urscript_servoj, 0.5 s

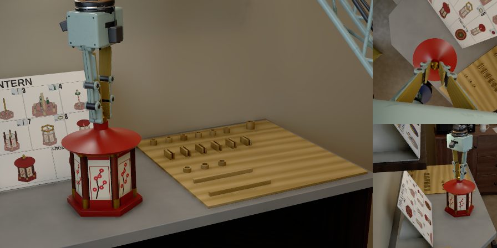R joints -29 35 78 0 67 -11, 781 423 241, 0 0 -100, 65 -76 0, 28. Torso joints 13. Camera -580 852 675, 86 -41 -31, -44 -90 0
servoj([-0.5137, 0.6170, 1.3621, -0.0017, 1.1616, -0.1989])
rq_move(214)
set_torso([0.013])

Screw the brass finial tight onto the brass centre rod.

servoj([-0.5139, 0.6183, 1.3603, -0.0021, 1.1636, 0.6465])
rq_move(255)
